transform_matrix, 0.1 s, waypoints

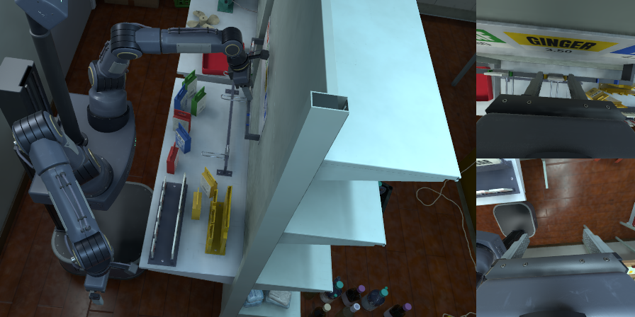R 226 -548 222, 0 0 -100, 0 -100 0, 110. L 579 123 321, 39 0 -92, 0 -100 0, 50. Base. Camera 459 -895 1436, 7 55 -83, 99 7 13
right matrix: 1.000 0.000 -0.003 0.226 0.000 -1.000 -0.001 -0.548 -0.003 0.001 -1.000 0.222; gripper: 0.110
left matrix: 0.920 0.002 0.393 0.579 0.000 -1.000 0.004 0.123 0.393 -0.004 -0.920 0.321; gripper: 0.050
base: 0.000 0.000 0.000

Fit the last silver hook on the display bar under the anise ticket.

right matrix: 1.000 0.000 -0.001 0.226 0.000 -1.000 0.001 -0.548 -0.001 -0.001 -1.000 0.223
left matrix: 0.923 0.002 0.386 0.579 0.001 -1.000 0.001 0.123 0.386 -0.001 -0.923 0.322
